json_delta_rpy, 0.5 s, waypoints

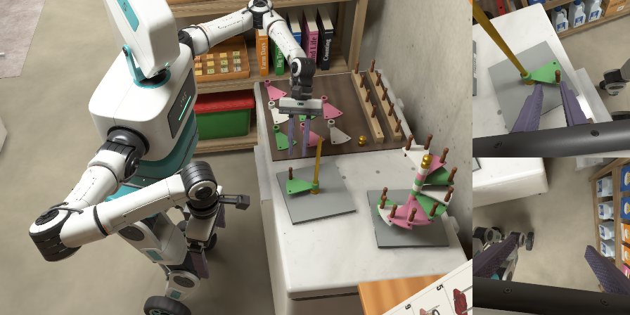R 338 -380 254, 0 0 -100, 0 -100 0, 128. L 465 77 117, 7 -61 -79, -99 -11 0, 31. Base. Camera 603 -910 1248, -21 62 -76, 96 26 -6

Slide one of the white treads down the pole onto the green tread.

{"right": {"position": {"x": -0.2, "y": 0.2, "z": 0.5}}, "left": {"position": {"x": 34.4, "y": 113.8, "z": -20.1}, "rotation": {"roll": -0.2, "pitch": 0.0, "yaw": 25.2}, "grip": 0.31}}
